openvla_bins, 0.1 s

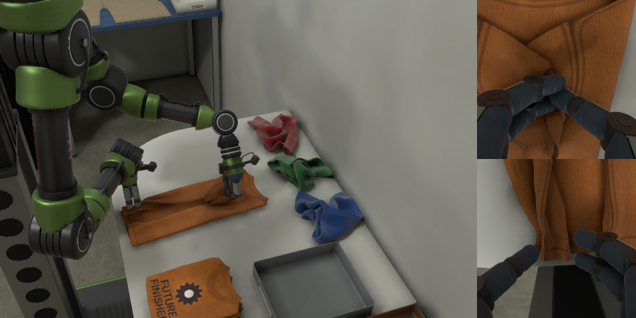R -314 119 1530, 0 76 65, 33 61 -72, 32, tips 0 -25 145, 12 24 147, -12 24 146. L -16 109 1595, 0 76 65, 34 61 -72, 0, tips 0 3 141, 12 -1 143, -12 -7 145. Base. Camera 1152, 0 -76 -65

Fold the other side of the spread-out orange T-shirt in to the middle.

128 127 128 128 128 128 64 128 128 128 128 128 128 128 128 128 128 128 128 128 128 128 0 128 128 128 128 128 128 128 128 128 128 128 128
